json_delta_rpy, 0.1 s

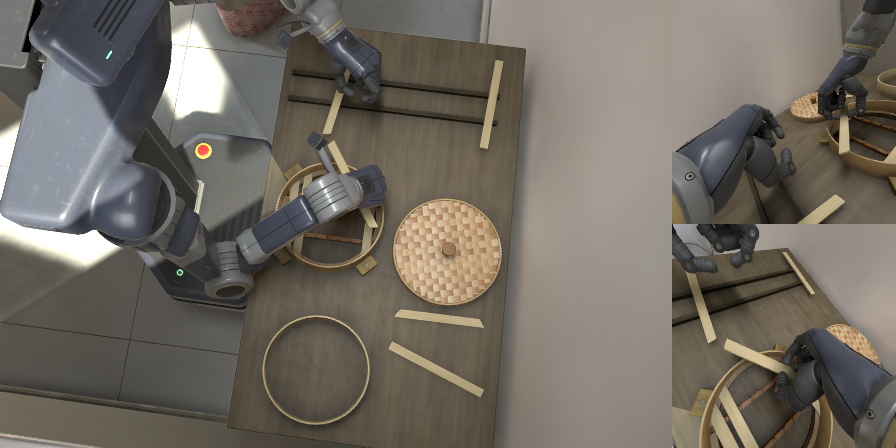R 387 -38 84, -28 8 -96, 83 52 -20, 4, tips 18 32 107, 18 60 109, 7 43 68, -10 41 61, -21 40 55. L 379 122 137, 20 -47 -86, -87 32 -37, 8, tips 18 -30 106, 18 -64 108, 6 -43 74, -10 -40 66, -21 -39 60. Base. Camera 425 -422 1463, -4 21 -98, 99 14 -1

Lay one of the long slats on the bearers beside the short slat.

{"right": {"position": {"x": -10.7, "y": -8.2, "z": -0.5}, "rotation": {"roll": -0.1, "pitch": 0.7, "yaw": -3.9}, "grip": 0.01}}
